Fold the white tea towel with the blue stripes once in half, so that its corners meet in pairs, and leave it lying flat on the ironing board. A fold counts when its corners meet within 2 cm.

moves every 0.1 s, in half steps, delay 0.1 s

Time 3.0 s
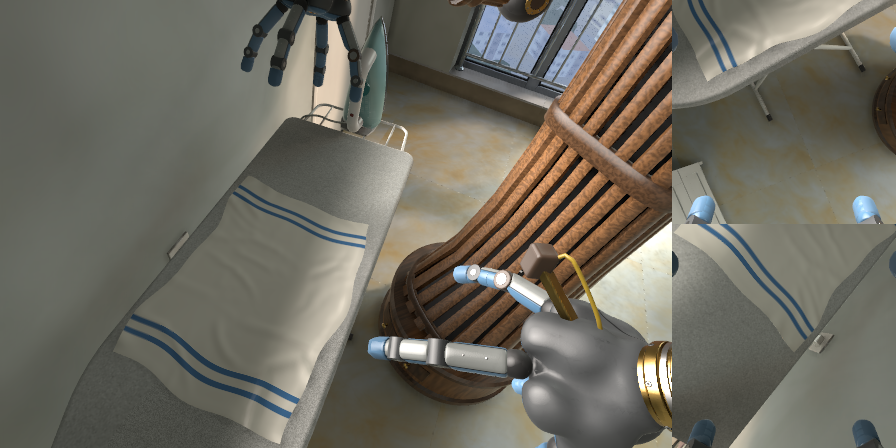C551 R496595410485588456407502536195t500390679i609500679m500609679r391500679e606563454 L547603281459585532516473595195t500610679i610500679m500390679r390500679e651562330

R501498501 L501498501
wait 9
Re496506498 Le497506497
hold
hold
R503498500
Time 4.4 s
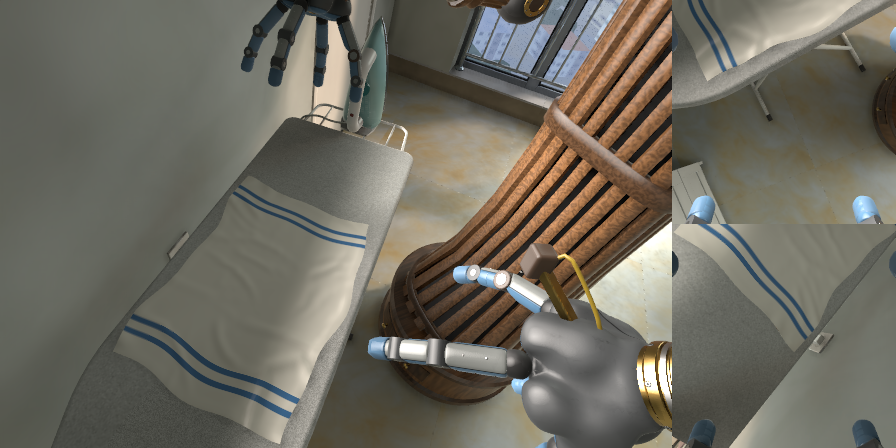C551 R496595410485588456407502536195t500390679i609500679m500609679r391500679e605564454 L547603281458585532516473595195t500610679i610500679m500390679r390500679e651563330

Re495506497 Le496506496
hold
hold
hold
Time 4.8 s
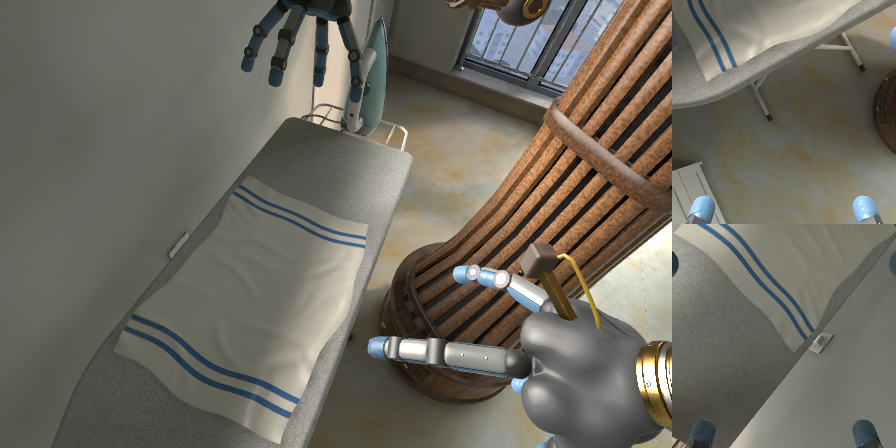C551 R496595410485588456407502536195t500390679i609500679m500609679r391500679e605565453 L547603281459585532517473595195t500610679i610500679m500390679r390500679e651563330

Re493506498 Le495506497
hold
hold
Re493506498 Le496506496
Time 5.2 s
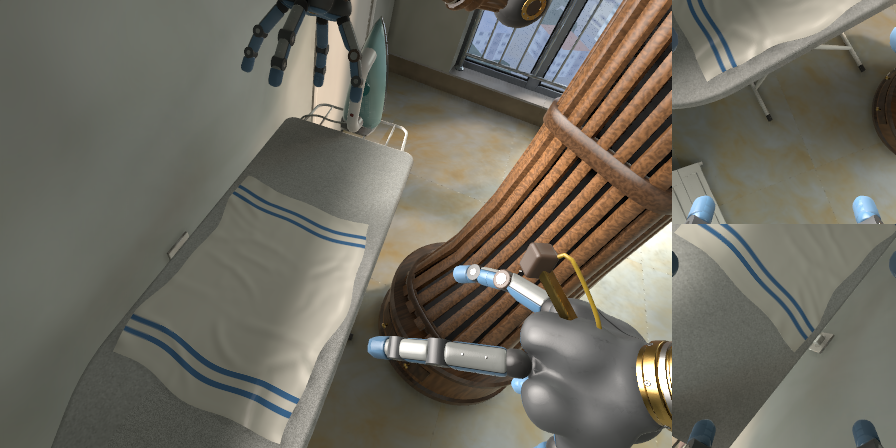C551 R496595410485588456407502536195t500390679i609500679m500609679r391500679e605566453 L547603281459585532517473595195t500610679i610500679m500390679r390500679e650564330

hold
L503498500
Re493506495 Le496506496
hold
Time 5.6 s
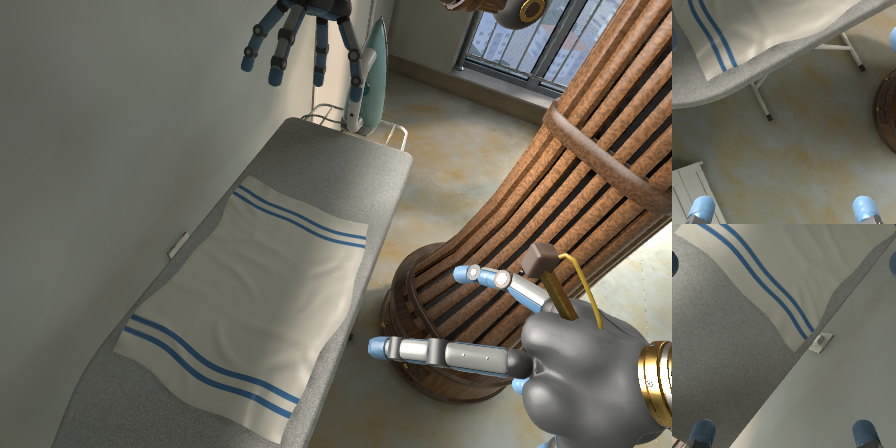C551 R496595410485588456407502536195t500390679i609500679m500609679r391500679e604567453 L547603281459585532516473595195t500610679i610500679m500390679r390500679e650565330

Re493508498 Le495508497
hold
Re492508497 Le496508496
hold
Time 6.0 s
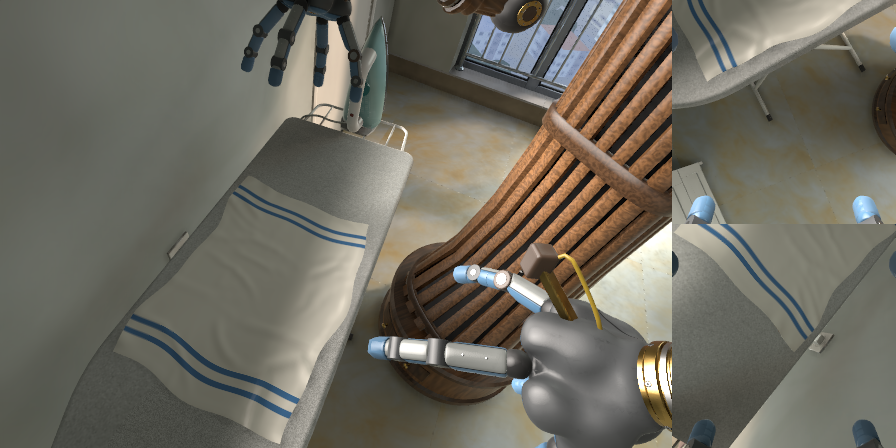C551 R496595410485588456407502536195t500390679i609500679m500609679r391500679e604568453 L547603281459585532517473595195t500610679i610500679m500390679r390500679e650567329

Re492508497 Le496508496
hold
Re492508497 Le496508496
hold
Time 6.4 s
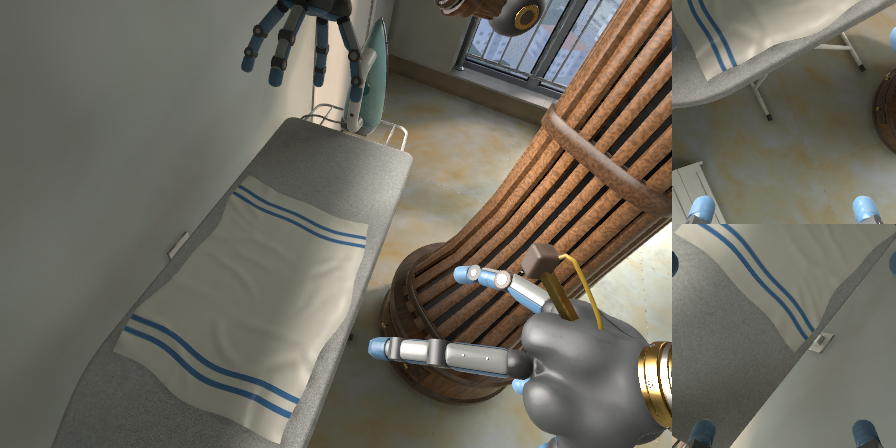C551 R496595410485588456407502536195t500390679i609500679m500609679r391500679e603570453 L547603281458585532516473595195t500610679i610500679m500390679r390500679e650569329

Re492510497 Le495510497
hold
Re492510497 Le496510496
hold
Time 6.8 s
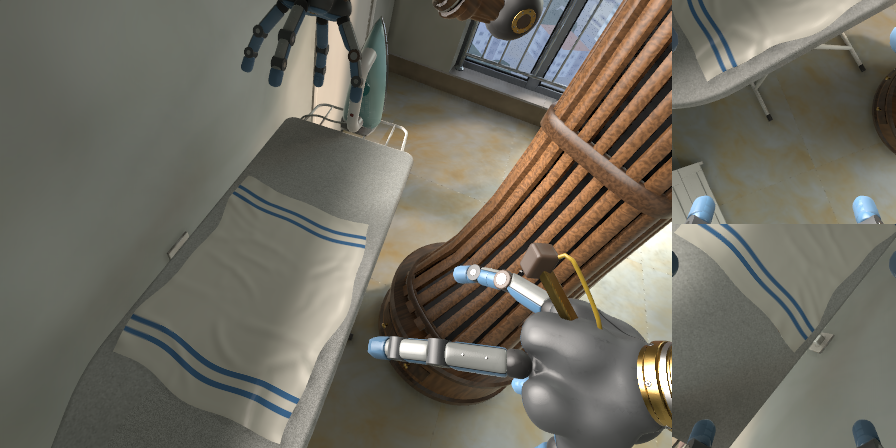C551 R496595410485588456407502536195t500390679i609500679m500609679r391500679e603572452 L547603281458585532517473595195t500610679i610500679m500390679r390500679e649570329

Re492510497 Le496510496
hold
Re492510497 Le495510497
hold
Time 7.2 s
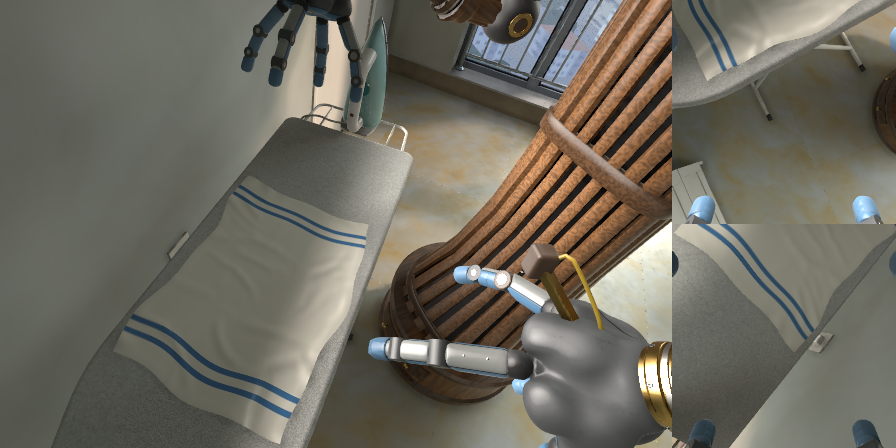C551 R496594410485588456407502536195t500390679i609500679m500609679r391500679e602574452 L547603281458585531516473595195t500610679i610500679m500390679r390500679e649572328

Re492510497 Le496510496
hold
Re492510497 Le495510494
hold
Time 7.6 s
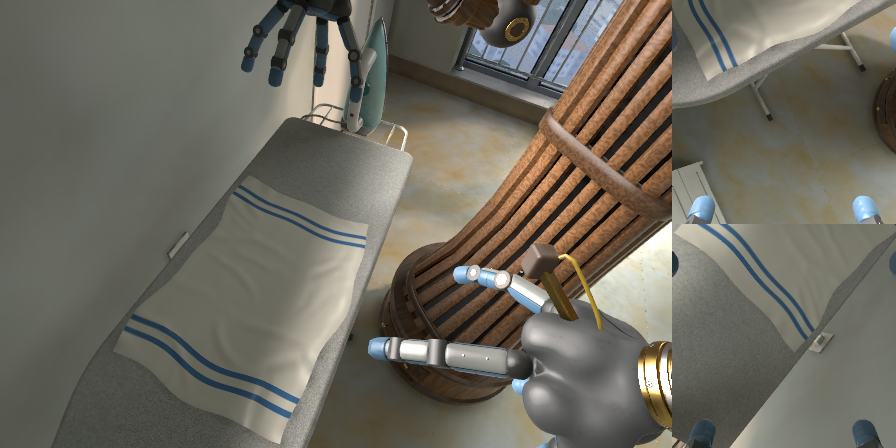C551 R496595410485588456407502536195t500390679i609500679m500609679r391500679e601576452 L547603281458585531516473595195t500610679i610500679m500390679r390500679e649574328

Re490510498 Le493510495
hold
Re490510495 Le495510494
hold
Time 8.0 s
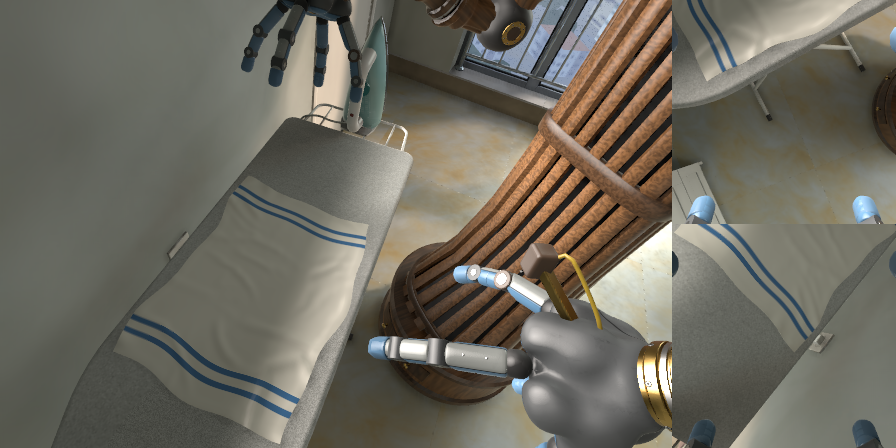C551 R496595410485588456407502536195t500390679i609500679m500609679r391500679e600578452 L547603281459585532517473595195t500610679i610500679m500390679r390500679e648576327

Re489512497 Le495512494
hold
Re490510495 Le493510495
hold
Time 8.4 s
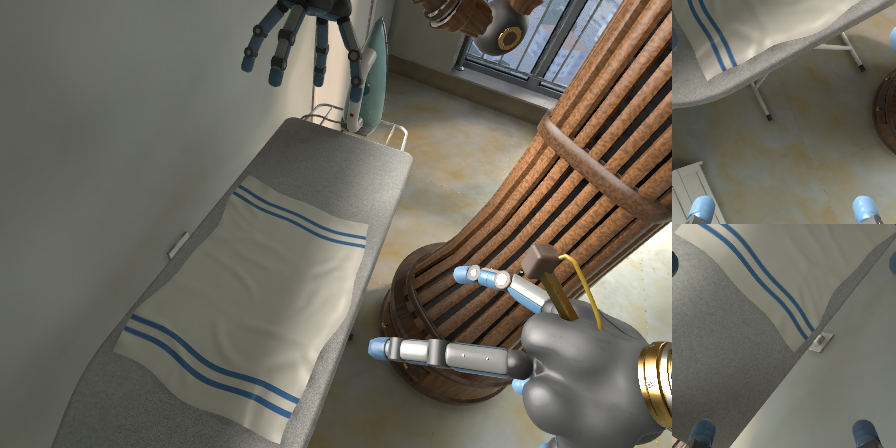C551 R496595410485588456407502536195t500390679i609500679m500609679r391500679e599580451 L547603281458585532516473595195t500610679i610500679m500390679r390500679e648579327

Re490510498 Le495510494
hold
Re490512495 Le495512494
hold
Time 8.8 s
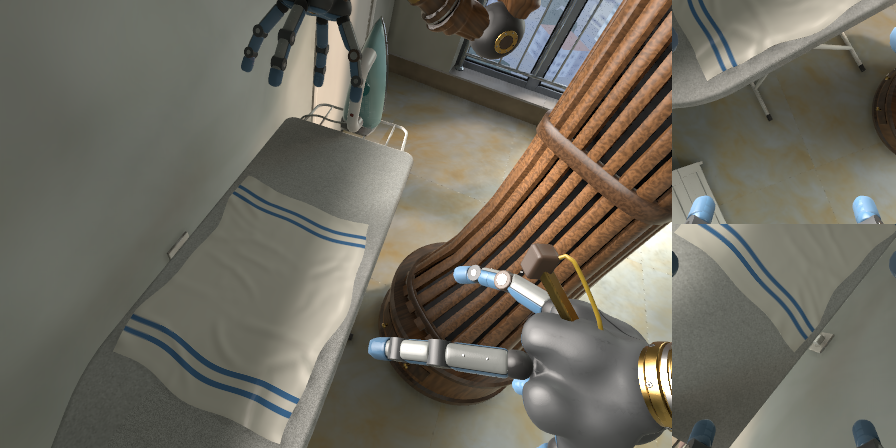C551 R496595410485588456407502536195t500390679i609500679m500609679r391500679e598582451 L547603281458585532516473595195t500610679i610500679m500390679r390500679e647581326

Re489510497 Le493510495
hold
Re489510497 Le495510494
hold
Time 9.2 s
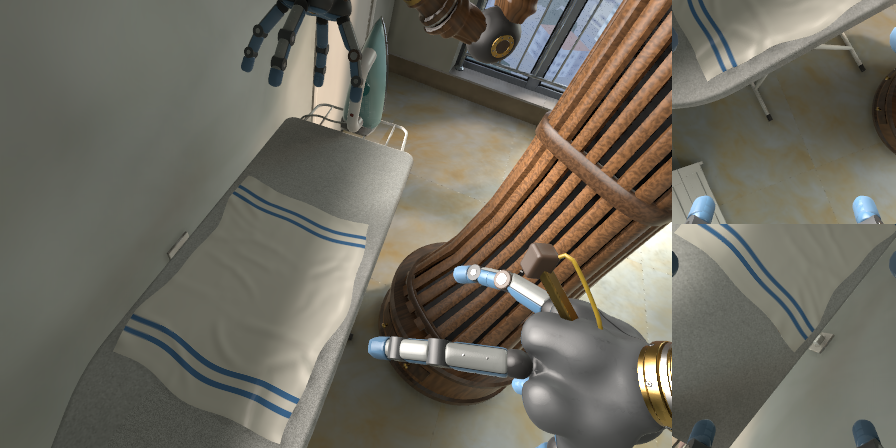C551 R496595410485588456407502536195t500390679i609500679m500609679r391500679e597584450 L547603281458585532517473595195t500610679i610500679m500390679r390500679e646583326

Re490510495 Le493510495
hold
Re489510497 Le495510494
hold
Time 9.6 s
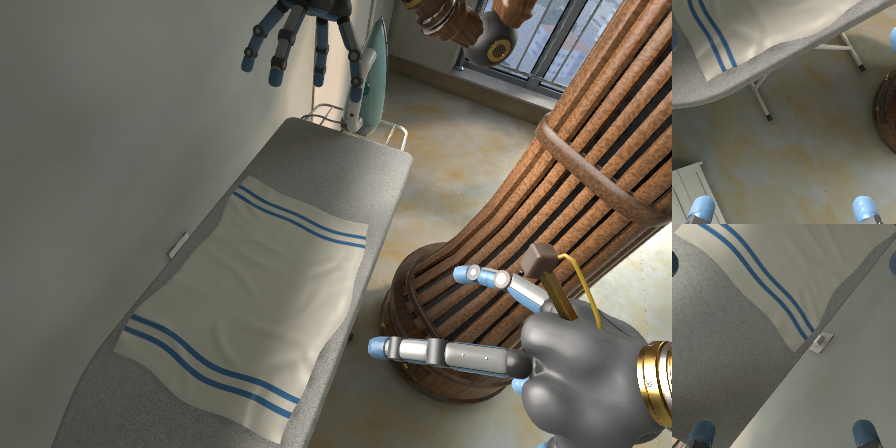C551 R496595410485588456407502536195t500390679i609500679m500609679r391500679e596586450 L547603281458585532516473595195t500610679i610500679m500390679r390500679e646585325

Re490510498 Le495510494
hold
Re490510495 Le493510495
hold
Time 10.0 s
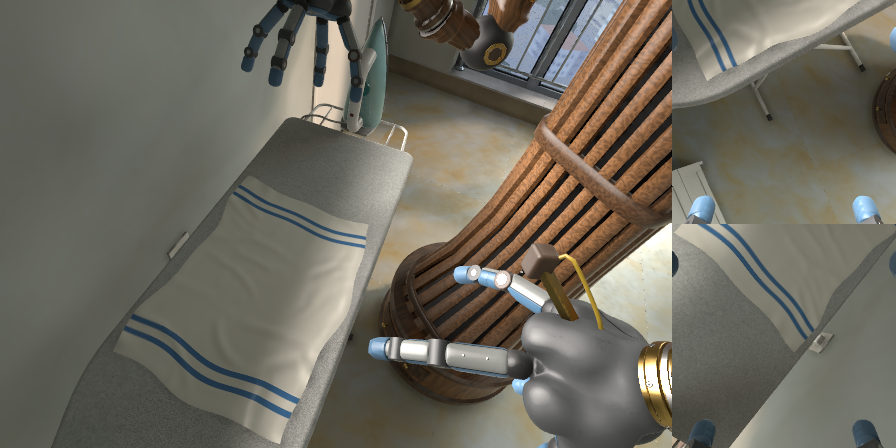C551 R496595410485588456407502536195t500390679i609500679m500609679r391500679e594588450 L547603281458585531516473595195t500610679i610500679m500390679r390500679e645587324

Re490510495 Le495510494
hold
Re490508498 Le493508495
hold
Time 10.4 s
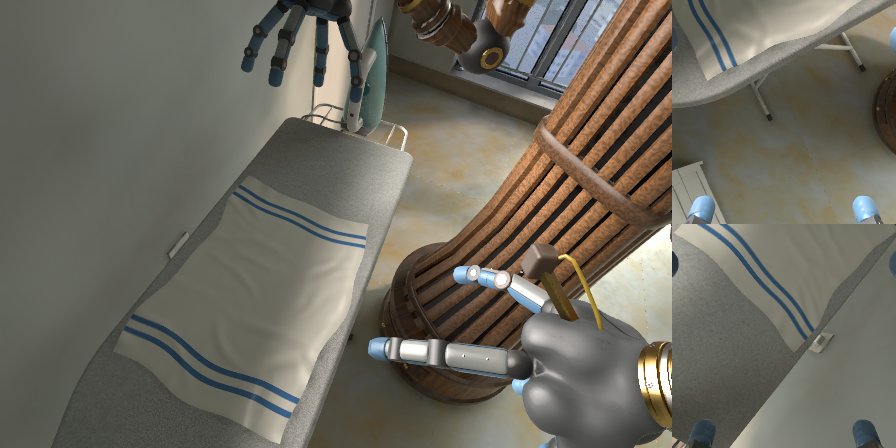C551 R496595410485588456407502536195t500390679i609500679m500609679r391500679e593590449 L547603281458585531516473595195t500610679i610500679m500390679r390500679e645589324

Re488508508 Le495508494
hold
Re489508512 Le493508495
Re488508516
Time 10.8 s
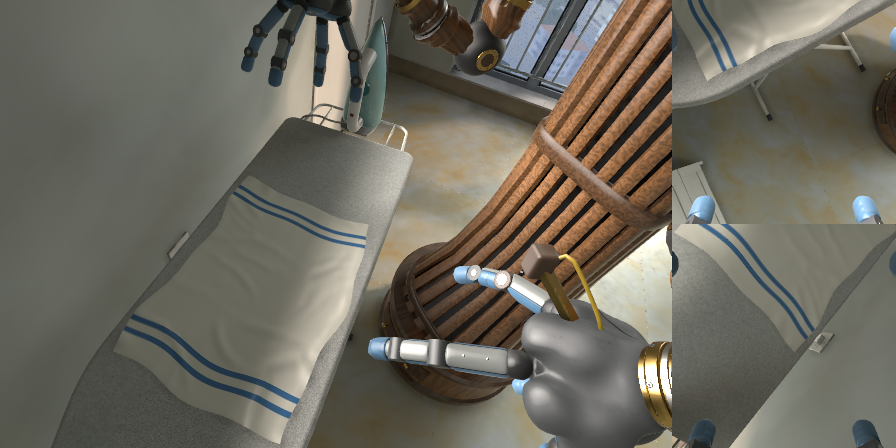C551 R496595410485588456407502536195t500390679i609500679m500609679r391500679e592592450 L547603281458585532516473595195t500610679i610500679m500390679r390500679e644590323

hold
Re489506512 Le495506494
hold
Re489506515 Le495508494
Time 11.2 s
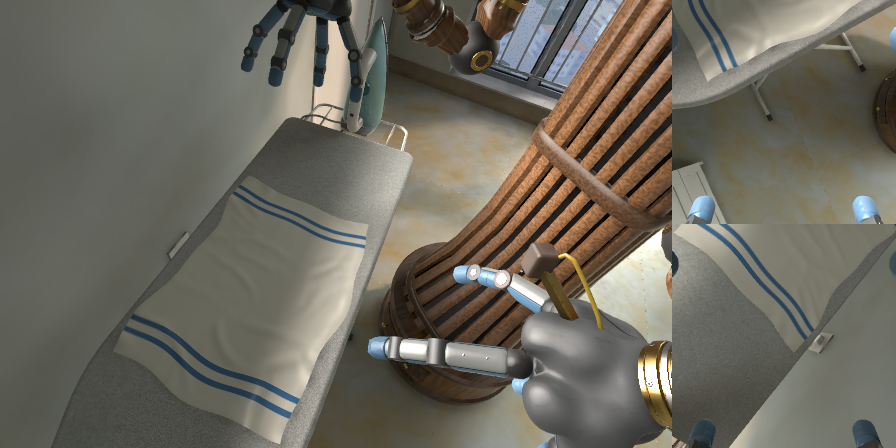C551 R496595410485588456407502536195t500390679i609500679m500609679r391500679e590593453 L547603281458585532516473595195t500610679i610500679m500390679r390500679e643592323

hold
Re489506515 Le495506494
hold
Re489506512 Le495506494
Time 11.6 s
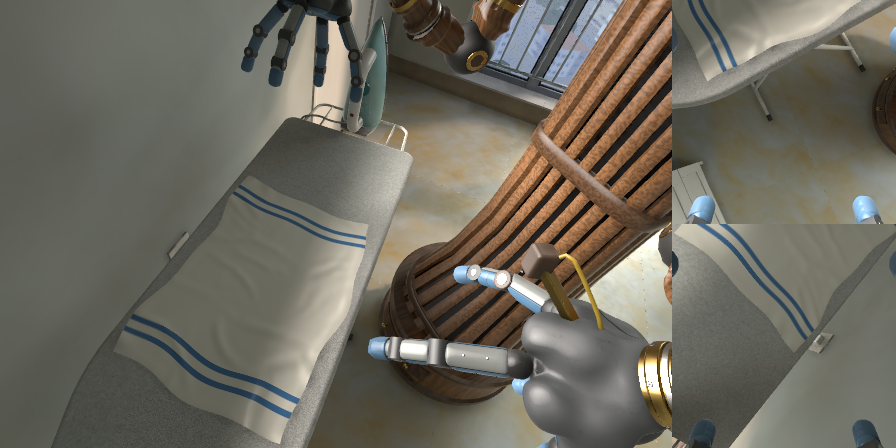C551 R496595410485588456407502536195t500390679i609500679m500609679r391500679e589594456 L547603281459585532516473595195t500610679i610500679m500390679r390500679e643593322

hold
Re491504511
Le499504490
Re491504511
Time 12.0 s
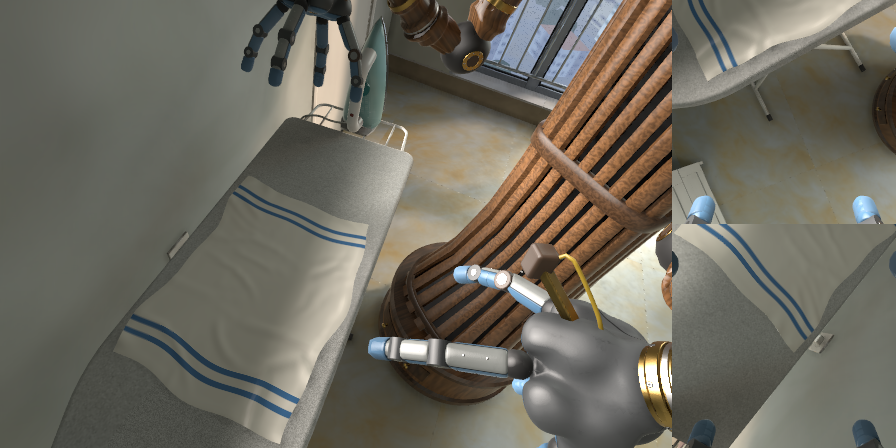C551 R496595410485588456407502536195t500390679i609500679m500609679r391500679e588596458 L547603281459585532517473595195t500610679i610500679m500390679r390500679e642595321

hold
Re491502508 Le502504490
hold
Re491504508
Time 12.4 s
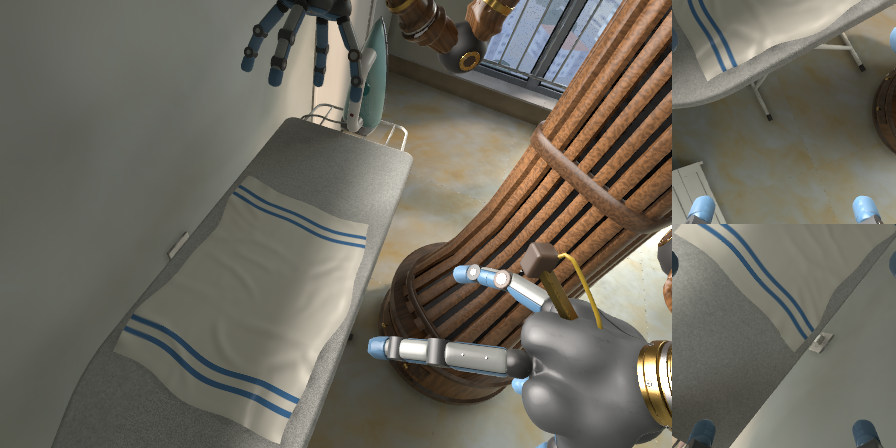C551 R496595410485588456407502536195t500390679i609500679m500609679r391500679e587596460 L547603281459585531516473595195t500610679i610500679m500390679r390500679e643596320

Le502504490
hold
Re494500508
hold
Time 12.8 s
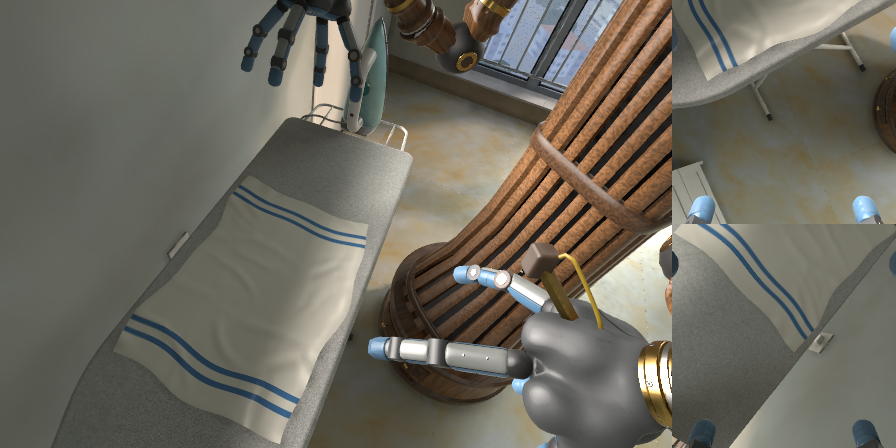C551 R496595410485588456407502536195t500390679i609500679m500609679r391500679e586597461 L547603281459585531516473595195t500610679i610500679m500390679r390500679e644596318

Le500502492
hold
hold
Re494502508
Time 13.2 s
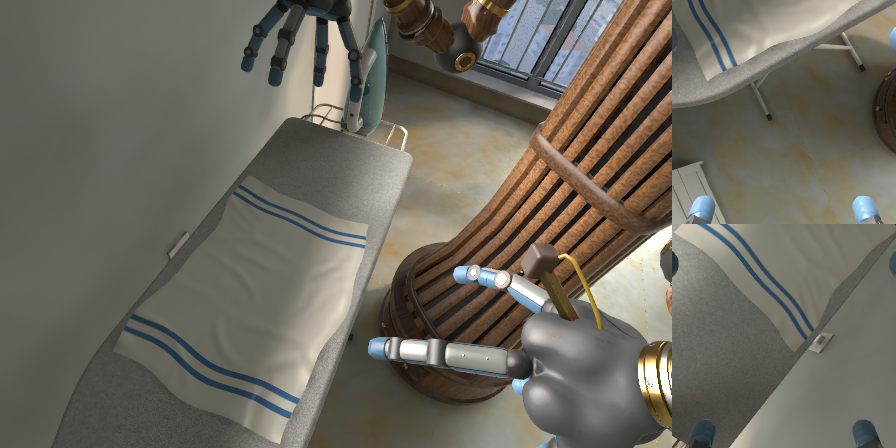C551 R496595410485588456407502536195t500390679i609500679m500609679r391500679e585598462 L547603281459585532516473595195t500610679i610500679m500390679r390500679e644597318

hold
hold
hold
hold
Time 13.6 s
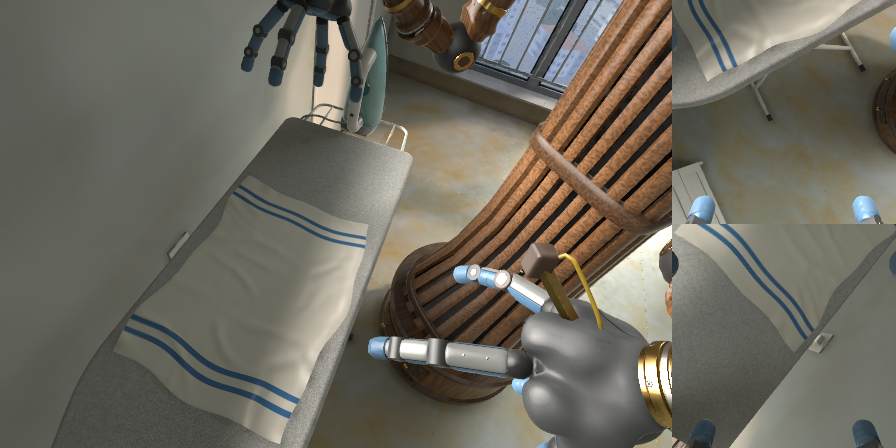C551 R496595410485588456407502536195t500390679i609500679m500609679r391500679e585598463 L547603281459585532516473595195t500610679i610500679m500390679r390500679e644597317

Le503502492
hold
hold
hold
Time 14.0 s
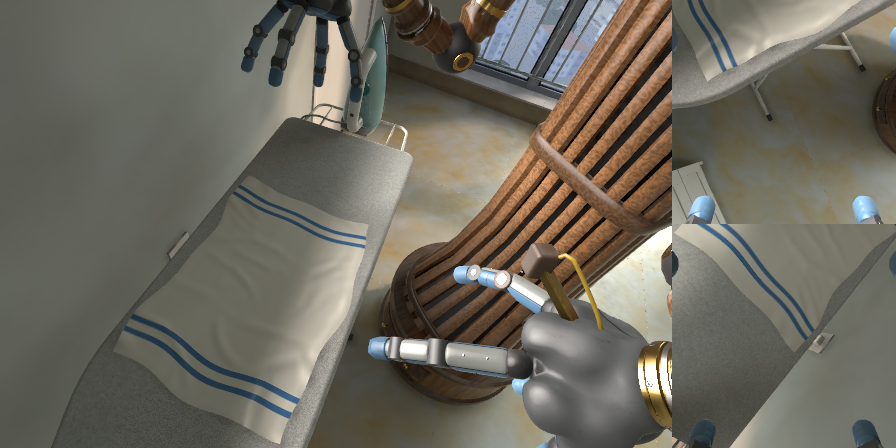C551 R496595410485588456407502536195t500390679i609500679m500609679r391500679e584598463 L547603281458585532517473595195t500610679i610500679m500390679r390500679e644598316

hold
R493506501503504500500t500505500i495500500m500495500r505500500 L499502523500496500500t500495500i495500500m500505500r505500500
R484512501504510502500t500510500i490500500m500490500r510500500 L493504546500494497500t500489500i489500500m500511500r511500500
R480518499506514500500t500511500i489500500m500489500r511500500 L491508565499492496500t500488500i488500500m500512500r512500500
R479524500508518500500t500509500i489500500m500489500r511500500 L489510574499490496500t500491500i489500500m500511500r511500500
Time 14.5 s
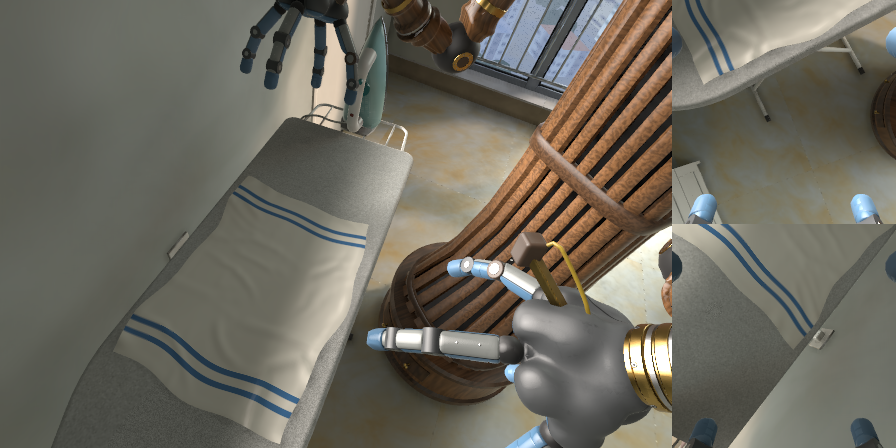C551 R494596410483589458408501539189t500395679i604500679m500604679r396500679e584598463 L546604286459586531514473595190t500605679i605500679m500395679r395500679e645599319

R479528500507520502500t500507500i489500500m500489500r511500500 L487512581499490496500t500494500i489500500m500511500r511500500
R479532500507520502500t500506500i489500500m500489500r511500500 L487514581500488494500t500495500i489500500m500511500r511500500
R480534499510520502500t500505500i489500500m500489500r511500500 L488518583502488496500t500495500i489500500m500511500r511500500
R483534496510518502500t500506500i489500500m500489500r511500500 L487520581500490497500t500493500i489500500m500511500r511500500
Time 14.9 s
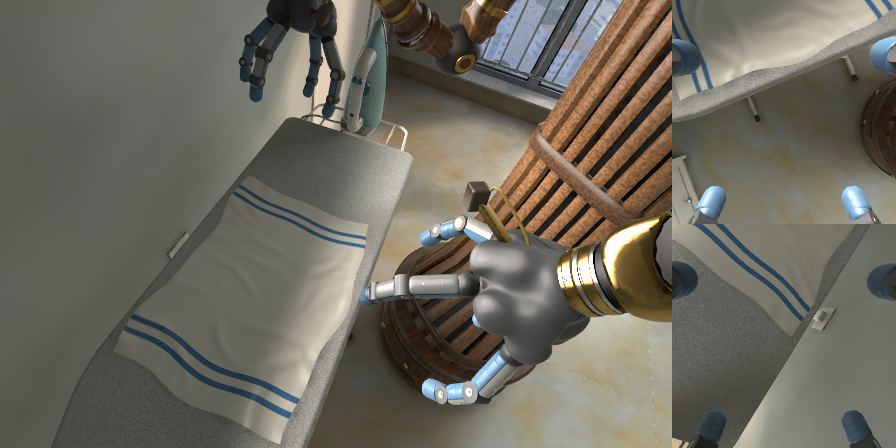C551 R488603410478591466415499552165t500406679i591500679m500591679r409500679e585598461 L543607303460588527504473596165t500594679i590500679m500410679r410500679e648601328

R485534498508518503500t500507500i489500500m500489500r511500500 L487522581500490494500t500492500i489500500m500511500r511500500
R486536499508520503500t500508500i489500500m500489500r511500500 L487524581500488494500t500492500i488500500m500512500r512500500
R486536496508520500500t500509500i489500500m500489500r511500500 L488526580499488496500t500491500i488500500m500512500r512500500
R486536496508520500500t500509500i489500500m500489500r511500500 L488528580500490497500t500491500i488500500m500512500r512500500
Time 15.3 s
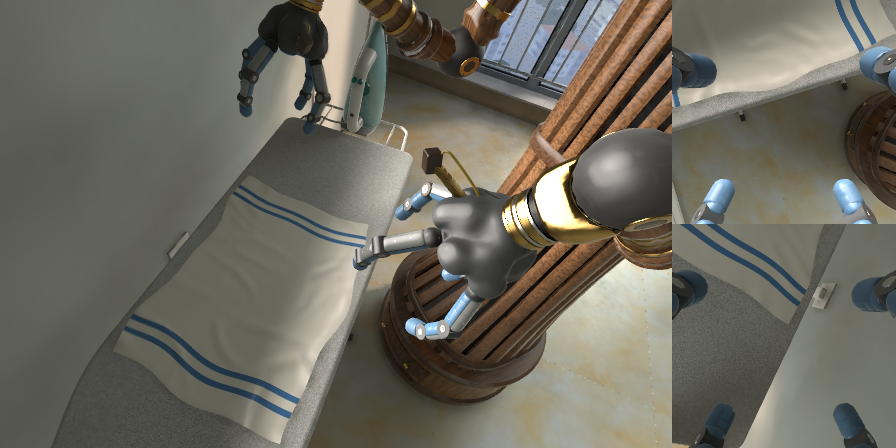C551 R483611410473593476423494564144t500414679i578500679m500578679r422500679e586599459 L540612321461589523494473596143t500585679i577500679m500423679r423500679e651602336

R486536499508520503500t500509500i488500500m500488500r512500500 L487528579500490497500t500491500i488500500m500512500r512500500
R487536498508520503500t500509500i488500500m500488500r512500500e500500500 L488530577500488494500t500491500i488500500m500512500r512500500
R490536498510520502500t500509500i488500500m500488500r512500500 L488532577500488494500t500491500i488500500m500512500r512500500
R489536499510520502500t500511500i488500500m500488500r512500500 L488534577500490497500t500489500i488500500m500512500r512500500
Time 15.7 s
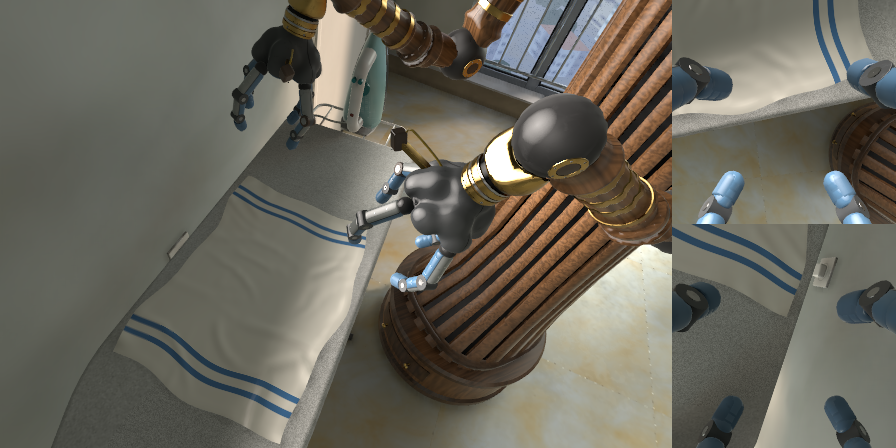C551 R480620410469594486434489575119t500425679i564500679m500564679r436500679e587599458 L536619339463591519484474595118t500574679i563500679m500437679r437500679e654603341

R489536497508518500500t500512500i487500500m500487500r513500500 L489536574500490497500t500488500i488500500m500512500r512500500
R489536497507518502500t500512500i487500500m500487500r513500500 L489536574500488497500t500488500i487500500m500513500r513500500
R490538498508520503500t500512500i487500500m500487500r513500500 L489538574500488497500t500487500i487500500m500513500r513500500
R492538497510518502500t500513500i487500500m500487500r513500500 L489540572502488496500t500487500i487500500m500513500r513500500
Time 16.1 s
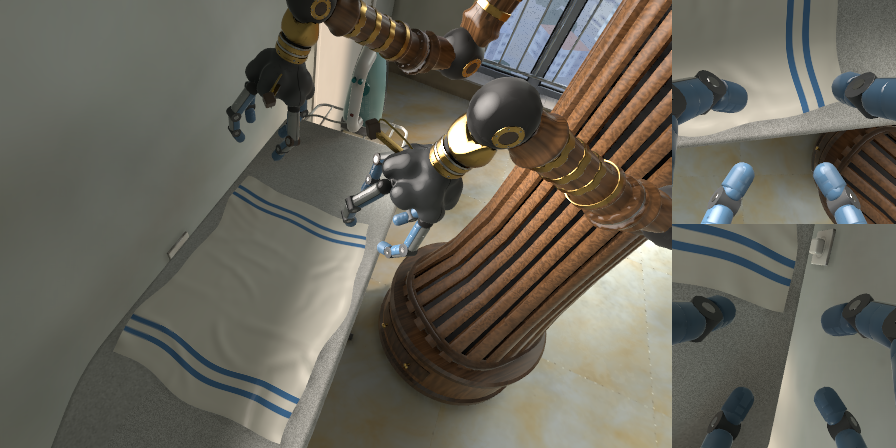C551 R476629410468595498446484583091t500439679i550500679m500550679r450500679e585599457 L533628356465592516475474593090t500560679i549500679m500451679r451500679e654603344

R492534497508518500500t500513500i494500500m500494500r506500500 L491536565502490496500t500487500i494500500m500506500r506500500
R493530498507516502500t500513499i494500499m500494499r506500499 L492534558500492497500t500487500i494500500m500506500r506500500
R494524500505514503500t500513499i496500499m500496499r504500499 L493530549500492497500i498500499m500502499r502500499
R496520498504510502500t500506498i488500496m500488496r512500496 L495524542501494499500t500493497i486500495m500514495r513500495
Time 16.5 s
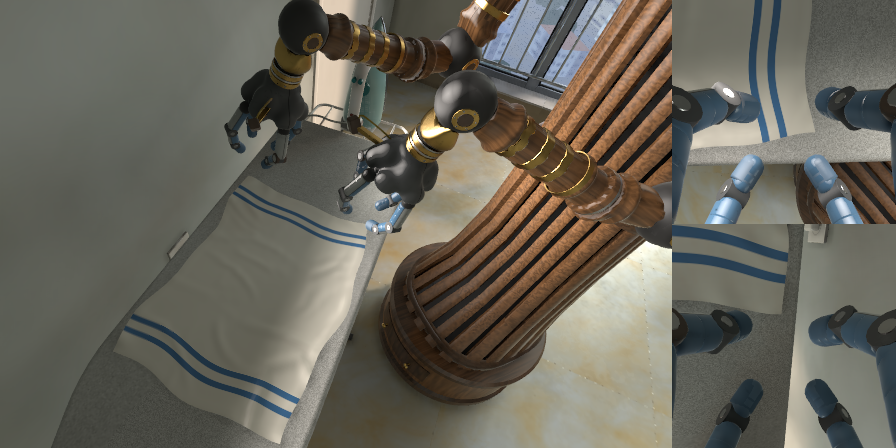C551 R474637410468594508458478588065t500455679i539500679m500539679r461500679e583598456 L530637371468594513466476591063t500544679i539500679m500461679r461500679e651603345

R500510497503506500500t500501500i498500500m500498500r502500500 L499512523500496500500t500498500i498500500m500502500r502500500
Rt500501500 L503504506t500496499i496500499m500504499r504500499
R504498499t500510497i489500496m500489496r511500496 Lt500488496i489500495m500511495r512500495
Rt500500501i502500501m500502501r498500501 Lt500498500i504500501m500496501r497500501
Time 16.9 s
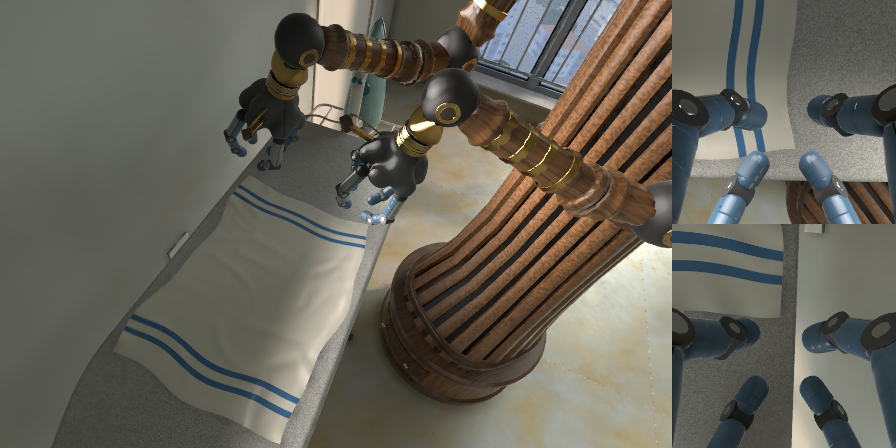C551 R473640410468594512463476590053t500461678i534500678m500534678r466500678e582598455 L529640377468594511463476590051t500538678i532500678m500468678r467500678e649602345

Rt500501500i497500499m500497499r503500499
Rt500497502i508500503m500508503r492500503 Li510500504m500490504
hold
R504498499 L504496499
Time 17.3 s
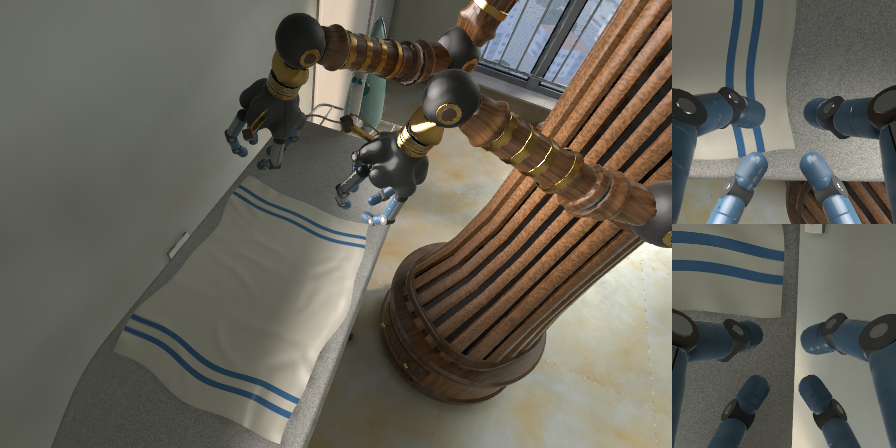C551 R473640410468594512463476590048t500464678i532500678m500532678r468500678e582598455 L529640377468594512463476590050t500535678i535500678m500465678r466500678e650602345

hold
hold
hold
R482506492 L496514496
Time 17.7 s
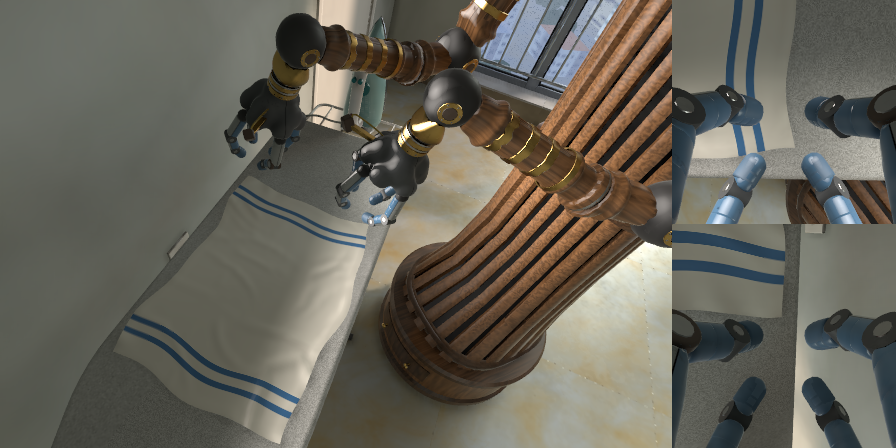C551 R473640410468594512463476590052t500464679i536500679m500536679r464500679e582598455 L530640377468594512463476590052t500536678i536500679m500464679r465500679e650602345

R463518485 L491530492
R457530485 L492538494
R462540488 L496540496
R476540492 L500536497
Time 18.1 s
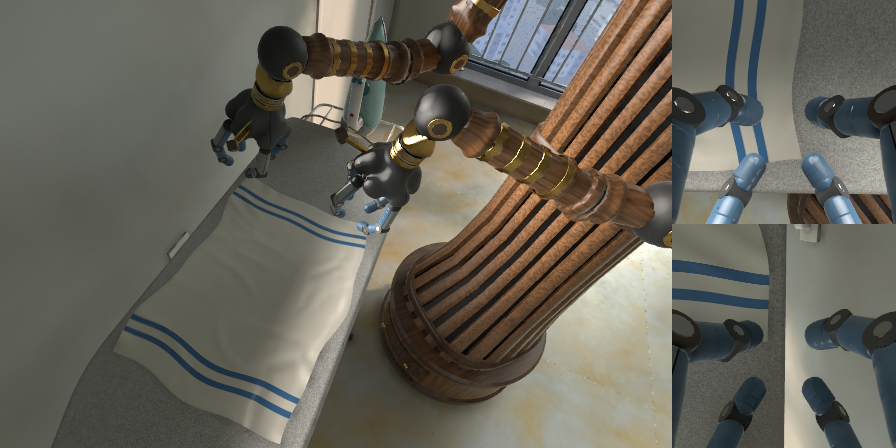C551 R465646407468594513463475590052t500464679i536500679m500536679r464500679e575595454 L528647376468594512463476590052t500536678i536500679m500464679r465500679e649602344

R493534495 L501528499
R501526499 L504522499
R501518499 L504518499
R501510499 L501512499
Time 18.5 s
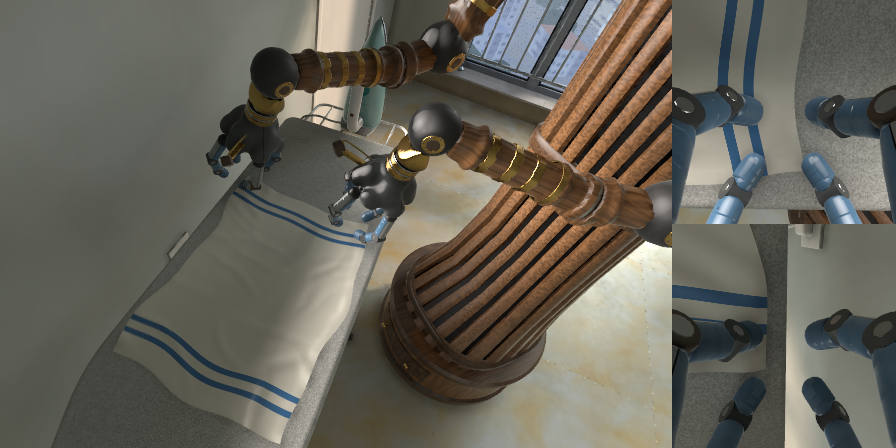C551 R463653406468594513463476590052t500464679i536500679m500536679r464500679e573594454 L527653376468594512463476590052t500536678i536500679m500464679r465500679e651603345

hold
L501502499
Rt500499501 Lr499499501
Rt500501501i497500500m500497500r503499500 Lt500498500i498500500m500501501r501499501
R503502497t500503501i495500500m500495500r505499500 L502504496t500496501i495500501m500503501r504499501
R504504496t500504501e493498504 L503506495i495500500
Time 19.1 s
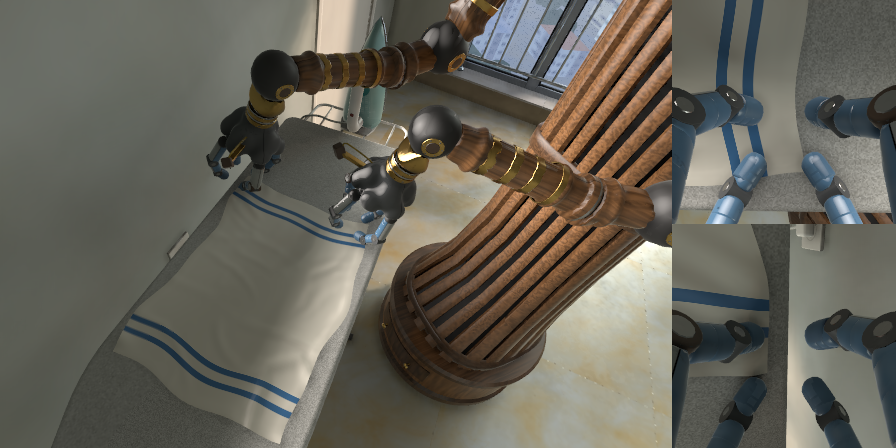C551 R463654406468594512463476590050t500466678i536500679m500536679r465500679e573594454 L528654375468594512463476590051t500536678i536500679m500465678r466501678e651603345

R505504493t500504500i494500500m500494500r505500500 L505506493t500496500i495500500m500504500r504499500
R505504493t500504500i495500500m500495500r505500500 L505506493t500494500i494500500m500503501r504499501
R505504493t500504501i495500500m500495500r505500500 L503506492t500494500i494500500m499503501r504498501
R506502495t500503501i494500500m500494500r504500500 L505504493t500495500i494500500m499502501r503498501
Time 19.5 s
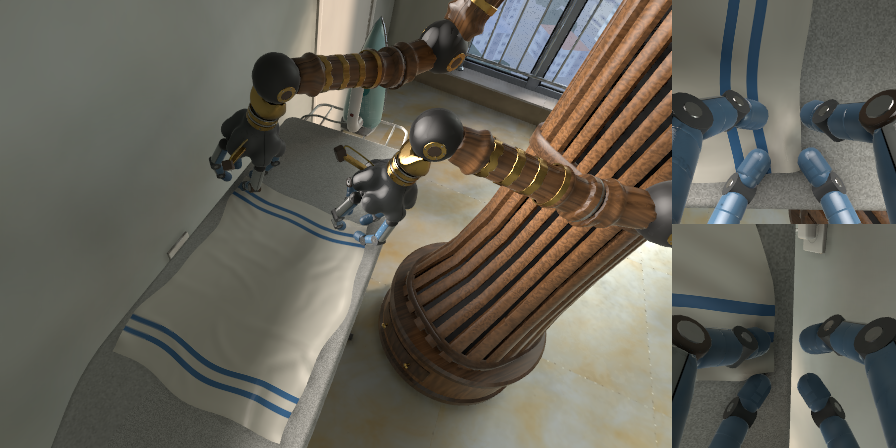C551 R463654405468594512463476590037t500472678i529500679m500529679r471500679e573594454 L528655374468594512463476590039t500530679i530500679m501472678r472502678e652603345

R506502495t500503501i494500500m500494500r504499500 L505504493t500494499i494500499m500503501r504498500
R505504493t500504500i494500499m500494499r505500500 L505506493t500494499i494500499m500503501r504498500
R505504493t500504500i494500499m500494499 L505504493t500495500i494500500r503498501
R506502495t500503501i494500500m500494500r504500501 L505504493t500496500i495500500m500502501r503498501
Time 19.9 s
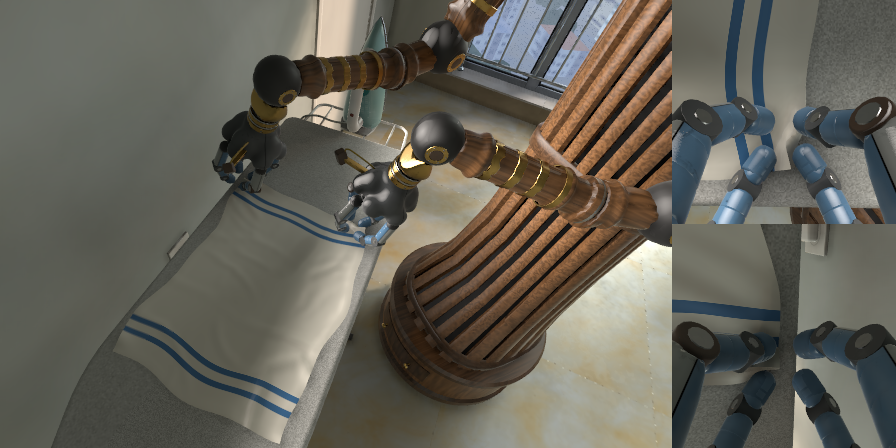C551 R464655403468594512463476590025t500478678i523500679m500523679r477500678e573594453 L528655372468594512463476590025t500523678i523500679m500478677r479502678e653603345

R506502495t500503501r504499500 L505504493t500496500i495500500m500502501r503499501
R506504492t500503501i495500500m500495500r504499500 L506504492t500495500i494500500r503499501
R506502492t500504501i494500500m500494500r505499500 L506502492i495500500m500501502r503498501
R505498493t500503501i494500500m500494500 L506500492t500496500i495500500m500501502r503498501
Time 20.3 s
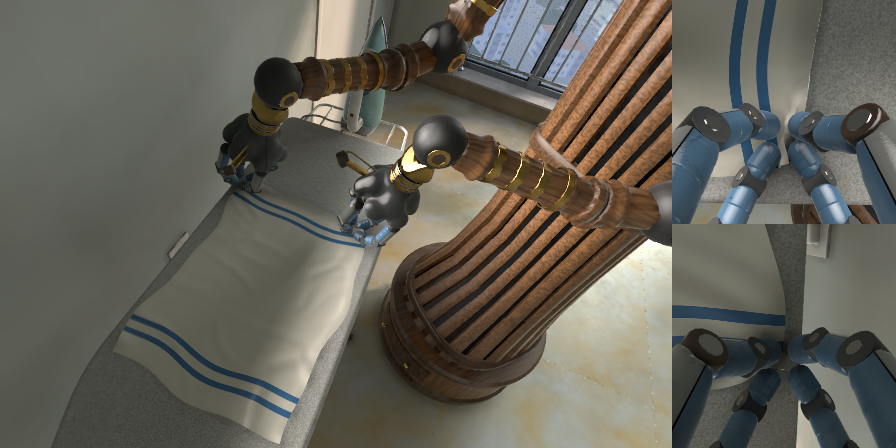C551 R464655402468594512463476590013t500484678i517500679m500517679r482501678e573594453 L529655371468594512463476590015t500518679i517500679m500483677r484502678e654603346

R505498493t500503501i494500500m500494500r504499501 L505500493t500495500i494500500m500501502r503498501
R506500495t500504500i494500499m500494499r505499500 L503500495t500495500i494500500m500502502r503498501
Rt500505500i493500499m500493499r506499500 Lt500495500i494500499m499503501r504498500
Rt500506499i491500500m500491500r507499499 Lt500494500i491500501m499504501r505498500
